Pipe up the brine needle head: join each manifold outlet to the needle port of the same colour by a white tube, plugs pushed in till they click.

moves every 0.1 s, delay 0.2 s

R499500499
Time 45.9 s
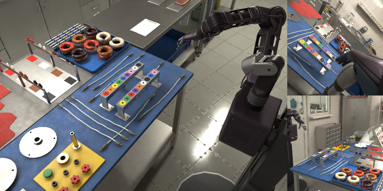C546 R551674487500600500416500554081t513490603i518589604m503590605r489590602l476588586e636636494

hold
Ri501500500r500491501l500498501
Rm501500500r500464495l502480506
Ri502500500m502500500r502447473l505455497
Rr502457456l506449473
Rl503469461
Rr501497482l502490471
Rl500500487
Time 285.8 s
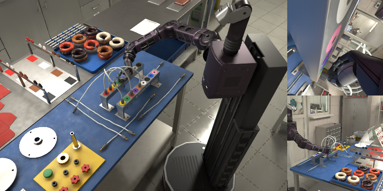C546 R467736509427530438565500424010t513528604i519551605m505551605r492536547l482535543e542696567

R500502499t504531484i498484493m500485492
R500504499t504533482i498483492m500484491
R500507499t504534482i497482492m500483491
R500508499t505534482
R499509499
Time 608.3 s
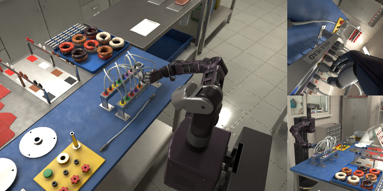C546 R499732506414524545454500411015t512526605i520553605m505553605r492534555l482533550e580681464

R500500499t500505500i500495500m500495500
Rt500505500i500495500m500495500
Rt500505500i499494500m500495500
Rt500503499i499498499m500499499
Rt501511497i498494498m499496498r500500499l500500499
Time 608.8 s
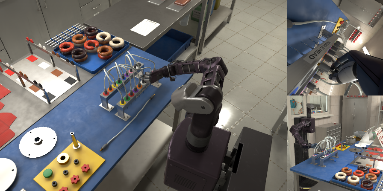C546 R499732506414524545454500411000t512534605i521547606m505545605r492534555l482533550e580681464

Rt501514495i498492497m499495498r500500497l500500498
Rt501510497i499493498
Rl501500498
Rr500500498l501500498
Rt501510496r500500498
Ri498492497r500500498l500500498
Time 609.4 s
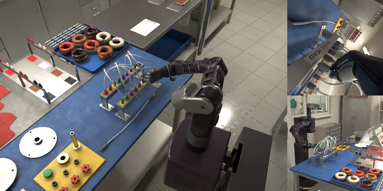C546 R499732506414524545454500411000t513536605i521547606m505543605r492534552l483533547e580681464

R499500500r500500498l500500498
Rt501511496m500496498r500500498
Rr500501498l500501499
Rl500501499
Rt501512496i498492497
Rm500496498r500501499l500501499
Rt501512495i498491497
R500503500t501513495m500495498
R500505501r499501499
R500509501t501514494i497490496m499495497
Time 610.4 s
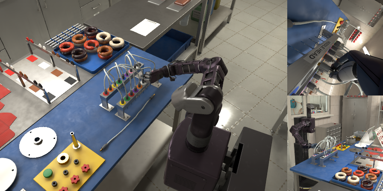C546 R499732507414524545454500411000t513537604i521547606m505542605r492535548l482535543e579681464

R501512501t502516494i497489496m499494497
R501515501t502517492m499493496
R501517502t503517492i497488495
R501519502
R500518502
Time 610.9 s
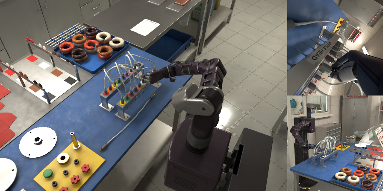C546 R499733507414523545454499411000t510538604i520547606m504542605r491536547l482535543e578683465

hold
R501515500
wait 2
R501513500t504514494i499490496m501495496
R501510500t503501499i501499499m501503499r500500501l500500501
R501506499t503486501i502510500m501514501r501498506l501498505
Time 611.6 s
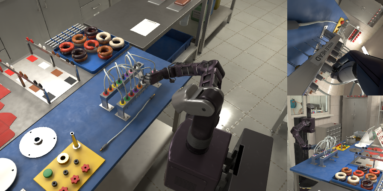C546 R499735507413522545454499411000t510538604i518546606m504542605r491536547l482535543e577685465

R501500498t502482501i502513500m501517502r501499505l501498506
R501496497t501482500i502513499m501513501r500499503
R500488497t500491500i501507499r500500502l500500503
R499489495i500502500
R499493496m500501500r500500502
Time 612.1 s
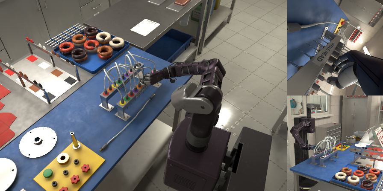C546 R500735508414525545454499411024t513522605i520558606m505558606r492534552l482533548e578683465

R500497498i500499500r500500502
R501498499i500499500
R504497497
R507494494
R511492490499501498500
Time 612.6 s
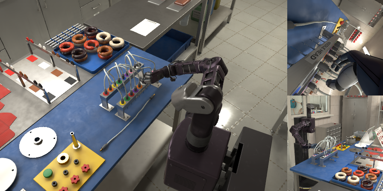C546 R500732507414524545454500411029t513519604i520560605m506559605r492534555l482533550e580681464

R512490486499503497500
R508490480496507494500
R501492475494511491500
R491496468489517487500
R483499464486521484500
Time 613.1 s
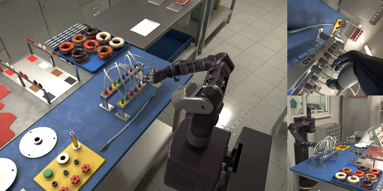C546 R504729502417528548450500413029t513519604i520560605m505560605r492534555l482533550e585673462

R479501463484522484500
R480502465484520485500
R480503466483520486500
R480504466482520487500e499527504
R478503464480522489500
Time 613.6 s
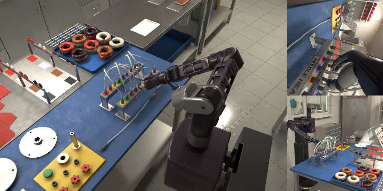C546 R498729487445557561425498434029t513519604i520560605m505560605r492534555l482533550e591665459

R477502464479523490500
R476502464477524491500
R476503464476524493500
R477504464475525495500
R476505463474525497500
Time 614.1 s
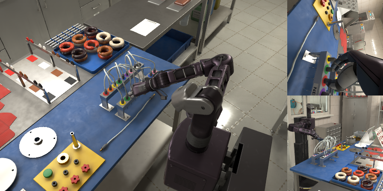C546 R490731470478584550406496466029t513519604i520560605m505560605r492534555l482533550e584676463

R474506462474525498500
R470508462475525499500e456514508
R466510462476525500500
R461513461476526501500
R460518459477526502500
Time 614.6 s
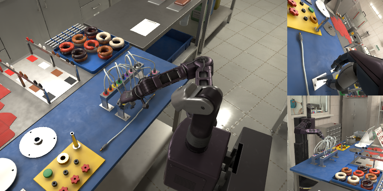C546 R478735452498599516400496508029t513519604i520560605m505560605r492534555l482533550e565684468

R463523459481524503500e452526493
R469528461486521505500e460527490
R477531465491517505500
R483530470495513505500
R490523478498508503500
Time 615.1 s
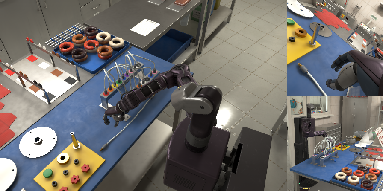C546 R461744432494598483411502546029t513519604i520560605m505560605r492534555l482533550e541695466

R494515486499505502500
R498507493
hold
hold
hold
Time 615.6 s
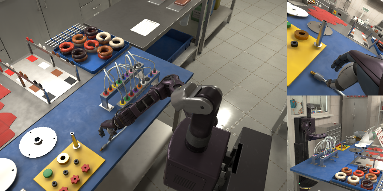C546 R455754423487597480419501558029t513519604i520560605m505560605r492534555l482533550e533705461

hold
R498504496501500501500
R496509491
R494516486501501501500
R493520484
R494521488
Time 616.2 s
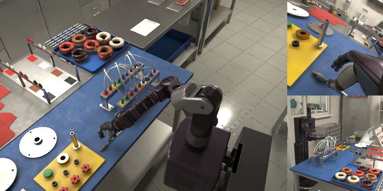C546 R455756421486597480419500558029t513519604i520560605m505560605r492534555l482533550e532706460

R497519494500501500500
R499515498
R501511499
R500505498e499500500
hold
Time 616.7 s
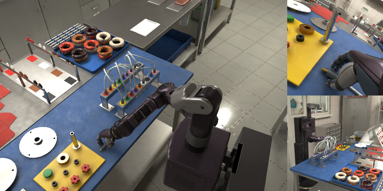C546 R453765417485597481420500560028t513519604i520560605m505559605r492534555l482533550e529712456

hold
Rt500505500i500495500m500497501
hold
Rt500505500i500494500m500497501
Rt500504500i500494500m500496501
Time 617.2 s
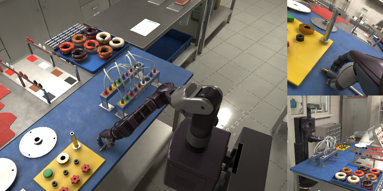C546 R452765417484597481420499560025t513521604i520557605m506558604r492534555l482533550e529712456

Rt500504500i500494500
Rt500504500i500494500m500496501
Rt500499500i500499500m500495501
hold
Rm499495500
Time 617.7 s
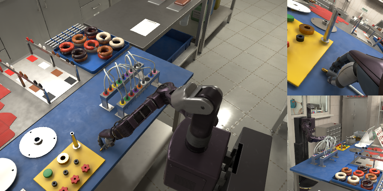C546 R452765417484597481420499560015t513525605i520551606m506555605r492534555l482533550e529712456

Rm499495500
Rm500495500
Rt500506499i499496499m500499500
Rt501516495i499492497m500496498r500500499l500500499
Rt502524491i498488496m499492496r500500497l500500498
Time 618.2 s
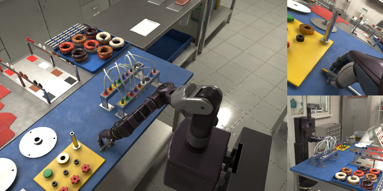C546 R452765417484597481420499560014t513523605i520550606m506549605r492534555l482533550e529712456

Rt503526490i498488495m499490495l501500498
Rt503524490i497487495m499489495l501500498
Rr500500498l501500498
Rr500500498l500500498
Rr500500498l500500498
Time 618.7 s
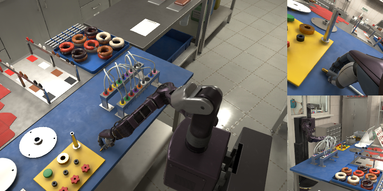C546 R452765417485597481420499560010t512527604i520549605m506550604r492534552l483533548e529712456

hold
R501501499r500500498l500500498
R501499499
R501494499
R501487499t503523491r499501498l500501499
R502478499500499500500t502516495i499490496m499492497
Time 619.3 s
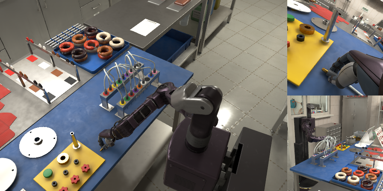C546 R453765417485597481420499560010t512527604i519549606m506550605r492534549l482533544e529712456

R505470500499498500500
R510463502497495499500r500501499l500501499
R517458503494491498500t502517494e518469519
R525454506491488496500t502519493
R532452509489486496500t503521492i498490496m499491495r500501500
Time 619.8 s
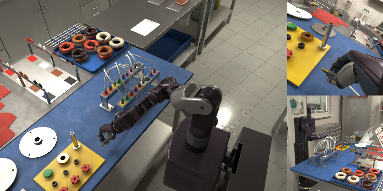C546 R455752418487597478417502556011t512526604i520549605m505549605r491535547l482535543e530707459

R538450513489485496500t503523491i498488496m499489495
R542449518490487497500t503524490i498487495m499489494
R543449523493490499500
R543450528495495501500
R542452534498499504500
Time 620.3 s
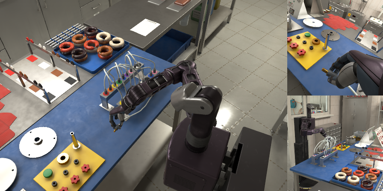C546 R472729424498592461408514536010t512526604i520549606m504549605r492536547l482535543e549689468

R542452539501503507500
R542452542503506509500
R541453542504507509500
R539454541504508508500
R538454542505508508500e547493470
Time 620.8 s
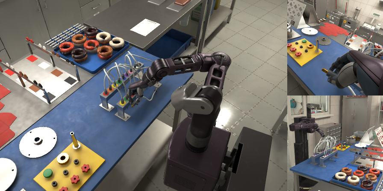C546 R492707441488591461408504538010t512526604i520549606m504549605r492536547l482535543e582674464

R538455541505507508500
R538456541505507508500
R536458540505507508500
R534460537505507507500
R529465532505506506500
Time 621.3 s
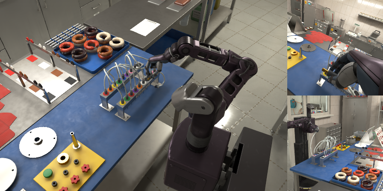C546 R510685462471591471414488549010t512526604i520549606m504549605r492536547l482535543e603670450

R524471526504505505500
R517478519503504504500
R511485513
R506492507501501501500
Rt502520493i498488495m501491495
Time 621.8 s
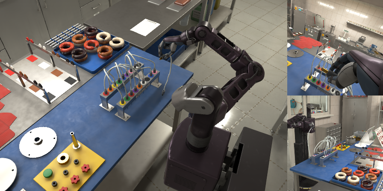C546 R522670476460589479420477555010t512526604i520549606m504549605r492536547l482535543e609671445

R499499500t501516495i498490496m501492497
hold
Rt502517494m500493496
hold
R499500499
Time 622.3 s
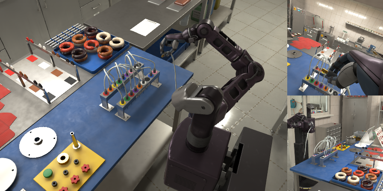C546 R524669477459589480420476555011t512525604i520548605m505549605r492536547l482535543e609671445

hold
hold
hold
hold
hold
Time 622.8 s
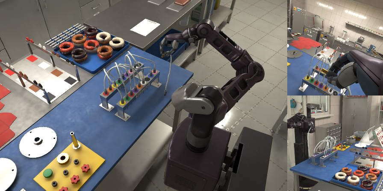C546 R524669477459589480420476555011t512526604i520548605m506550605r492536547l482535543e609671445

hold
hold
B499497502
B497493504
Rt504517494 B495487508
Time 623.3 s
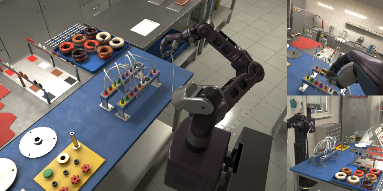C546 R524669477459589480420476555011t512526604i520548605m506550605r492536547l482535543e609671445

B493482511
B491477514
B489472516
B488467519
B486463522
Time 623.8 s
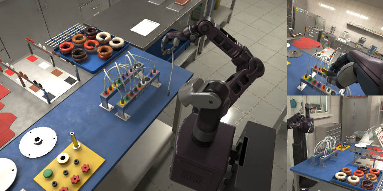C546 R525669483460589478418476552011t513526604i520548605m506549604r492536547l482535543e611671452

B485459524
B483455526
B482451529
B481448531
B480445533
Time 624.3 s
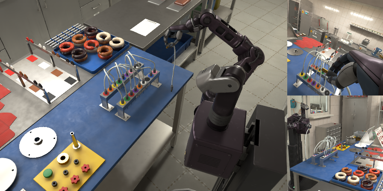C546 R530669495462589475414476545011t513526604i520548605m506549604r492536547l482535543e618671471

B479442534
B478440536
B477438537
B477436538
B477435538
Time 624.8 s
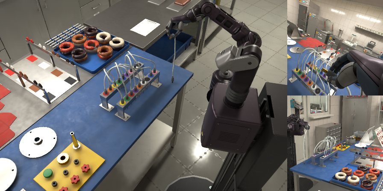C546 R534669514465589471409476535011t513526604i520548605m506549604r492536547l482535543e624671500

B476433539
B476435539
B477435538
B476434539
B477436538
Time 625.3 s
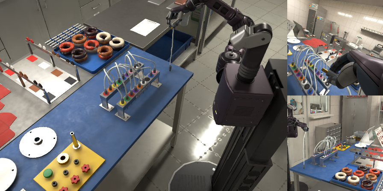C546 R536669537470589466405476522011t513526604i520548605m506549604r492536547l482535543e627671534

B477437538
B478440535
B479442534
B480444533
B481447531
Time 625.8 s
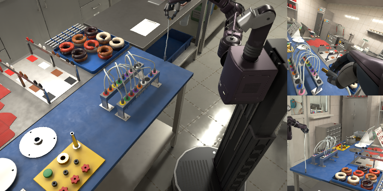C546 R534669558475589463403476509011t513526604i520548605m506549604r492536547l482535543e625671568

B481450530
B482453528
B484457525
B486463522
B488467520
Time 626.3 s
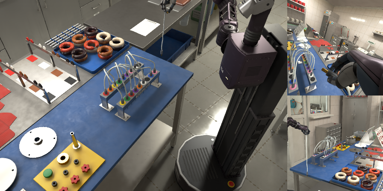C546 R531669575479589460403476498011t513526604i520549605m506549604r492536547l482535543e620671596

B489471518
B491476514
B492481511
B494486508
B496491505
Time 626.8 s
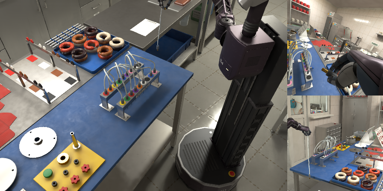C546 R528669585481589459403476492011t513526604i520548605m506549604r492536547l482535543e615671612

hold
hold
hold
hold
hold
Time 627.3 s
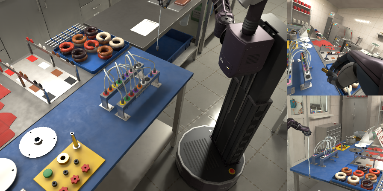C546 R528669586482589459403476491011t513526604i520549605m506549604r492536547l482535543e614671616

hold
hold
hold
hold
hold
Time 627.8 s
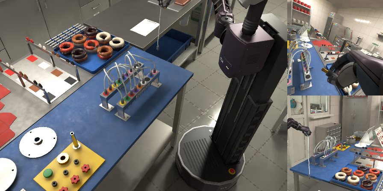C546 R528669586482589459403476491011t513526604i520549605m506549604r492536547l482535543e614671616

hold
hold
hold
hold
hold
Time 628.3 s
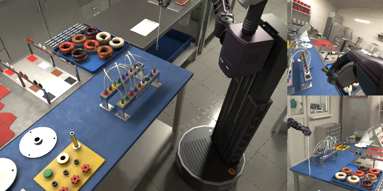C546 R528669586482589459403476491011t513526604i520549605m506549604r492536547l482535543e614671616

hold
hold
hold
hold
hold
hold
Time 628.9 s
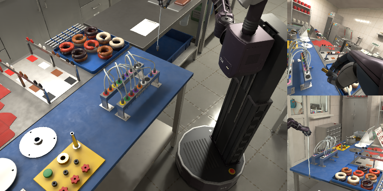C546 R528669586482589459403476491011t513526604i520549605m506549604r492536547l482535543e614671616

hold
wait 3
R498500499502500500500
R497500499505499501500
R494501499510499502500
R491501499515498503500
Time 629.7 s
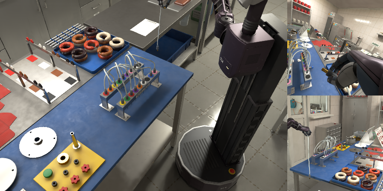C546 R528669586482589459403476491011t513526604i520549605m506549604r492536547l482535543e614671616

R488502499520498504500
R485503500525497506500
R483505500529497508500
R482506501531497510500
R482505501531497511500
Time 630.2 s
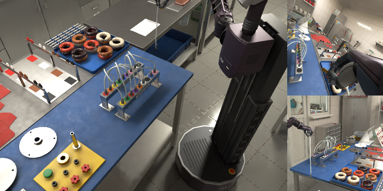C546 R523670588477596483405474482011t513526604i520549605m506549604r492536547l482535543e610669616

R482506501531497512500
R482507501531498514500
R482507501530498515500e499503501
R482507501528497516500
R480507499527496517500
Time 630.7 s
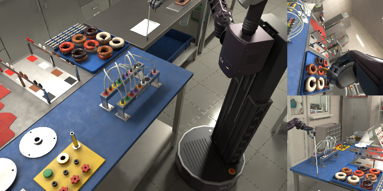C546 R514673591460587529412471463011t513526604i520549605m506549604r492536547l482535543e606667616

R477507493524493518500
R475505485520490518500
R471503476515484516500
R467502469511480515500
R463501461507476514500t501519493m499493497
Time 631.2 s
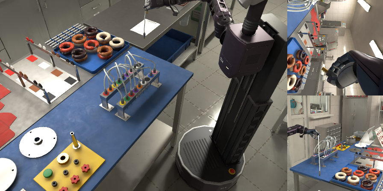C546 R503675590436554554425467443011t514526604i520549605m506549604r492536547l482535543e603669617

R460499454504472513500t501521493i498489496m499492497
R457498449501470512500t501523491i498487495m499491496
R456497448500469511500t501524490
R457497449499470510500m499490495
R460497452499472508500
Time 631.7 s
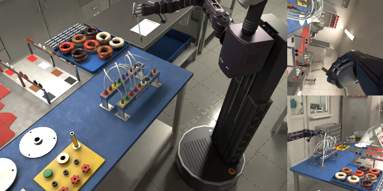C546 R485675570409531527461461416010t514526604i521549606m506549605r492536547l482535543e588673615

R466498456500475504500e453509479
R472499459503479499500e457502478
R477499459507482495500t501522492i496488495m498491496
R481500455511484490500t500518494i497490496m498493497
R484500452515485486500t501520492i497489495m499492496
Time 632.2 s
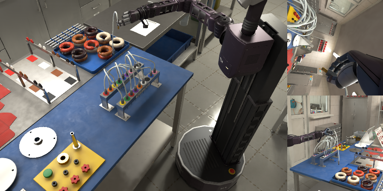C546 R466675547404523485505459409010t514526604i521549605m506549605r492536547l482535543e565677606

R488501451521489481500t501523491i497487495m500491496
R491504455523493479500t501524490i497487494m500490495
R494507460522497480500
R496512467518499483500i498486494
R497518474514500488500
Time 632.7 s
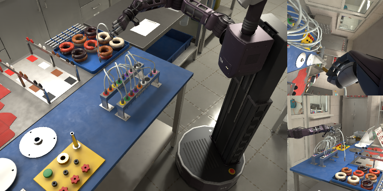C546 R459677525418551475518481403010t514526604i519549605m506549605r492536547l482535543e547662590

R498523481510500492500
R500528489506500496500t501518493i498490496m499492496
R501528494t501516495i499491497m499493497
R502525498501500501500
R502519499
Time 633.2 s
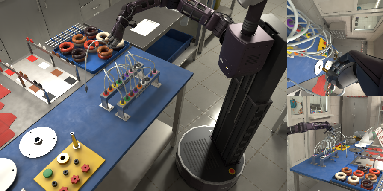C546 R457687514430570487517499401010t513526604i520549605m506549605r492536547l482535543e539654575

R502513499
R502507498
hold
R501500499
hold
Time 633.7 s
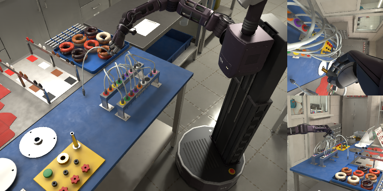C546 R457696514429570488517500401011t512525605i521548605m506549605r492536547l482535543e538658576

hold
hold
hold
R503498499
hold
